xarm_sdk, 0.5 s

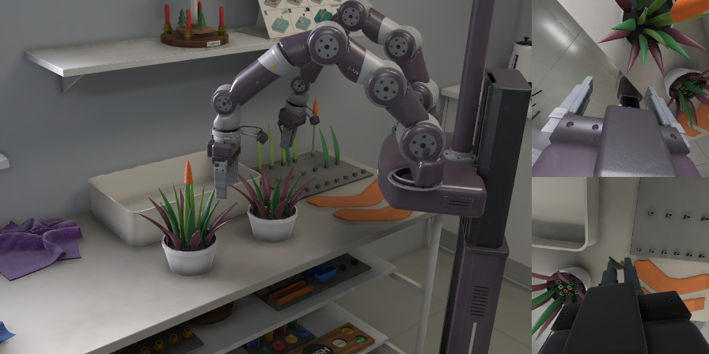R 463 -300 215, 21 -10 -97, -39 -92 1, 16. L 523 237 284, 0 0 -100, 0 -100 0, 94. Base. Camera 143 1649 922, 18 -90 -39, -98 -20 2
right.set_servo_cartesian([462.5, -300.0, 214.7, 179.3, -13.2, -23.0])
right.set_gripper_position(149)
left.set_servo_cartesian([523.1, 237.3, 283.5, -179.9, 0.1, 0.0])
left.set_gripper_position(850)
base.move(0.0, 0.0, 0.0)

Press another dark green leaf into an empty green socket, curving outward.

right.set_servo_cartesian([489.9, -160.1, 236.7, 179.8, -12.9, -14.6])
right.set_gripper_position(0)
left.set_servo_cartesian([523.2, 237.5, 283.4, -179.9, 0.2, 0.0])
base.move(0.2, 0.0, 0.0)
